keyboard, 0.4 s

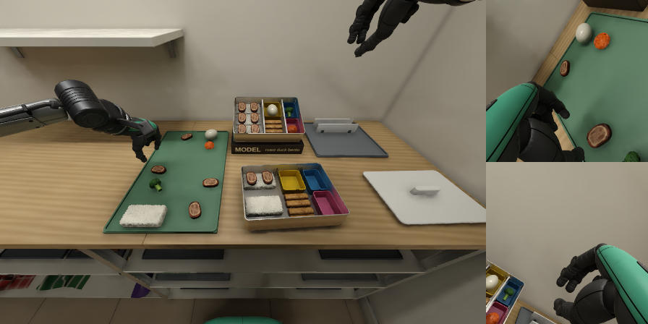R 218 40 375, 0 82 57, 0 -57 82, 14, tips 15 32 124, 24 62 126, 7 62 125, -10 40 66, -21 40 59. L -281 312 387, -20 98 5, -23 0 -97, 27, tips 15 -18 124, 15 -77 125, 6 -43 74, -10 -40 66, -22 -39 60. Base. Head 0 34. Camera 402, 0 67 74, 100 0 0

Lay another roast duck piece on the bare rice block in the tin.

L> d1 f51 w1 i1 l1
